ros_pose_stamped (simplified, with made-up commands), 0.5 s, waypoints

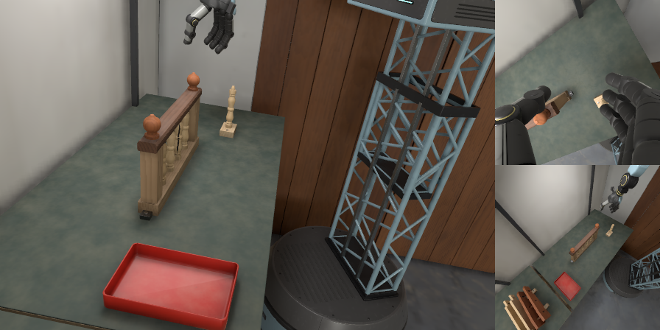R 562 -285 311, 31 -11 -94, -81 -55 -20, 87, tips 0 -57 176, 30 53 178, 0 53 178, -30 53 178. Camera 772 954 571, -28 -83 -49, -96 25 13
pose: {position: {x: 0.5615, y: -0.2850, z: 0.3115}, orientation: {x: -0.863, y: 0.476, z: -0.165, w: 0.025}}
gripper: {position: 0.0867}
thumb: {thumb_x: 0.0000, thumb_y: -0.0568, thumb_z: 0.1760}
index: {index_x: 0.0303, index_y: 0.0532, index_z: 0.1780}
middle: {middle_x: 0.0000, middle_y: 0.0532, middle_z: 0.1780}
ring: {ring_x: -0.0303, ring_y: 0.0531, ring_z: 0.1780}

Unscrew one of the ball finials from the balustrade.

pose: {position: {x: 0.6063, y: -0.1552, z: 0.3189}, orientation: {x: -0.804, y: 0.595, z: -0.020, w: 0.003}}
gripper: {position: 0.0866}
thumb: {thumb_x: 0.0000, thumb_y: -0.0559, thumb_z: 0.1760}
index: {index_x: 0.0303, index_y: 0.0539, index_z: 0.1779}
middle: {middle_x: 0.0000, middle_y: 0.0539, middle_z: 0.1779}
ring: {ring_x: -0.0303, ring_y: 0.0539, ring_z: 0.1779}
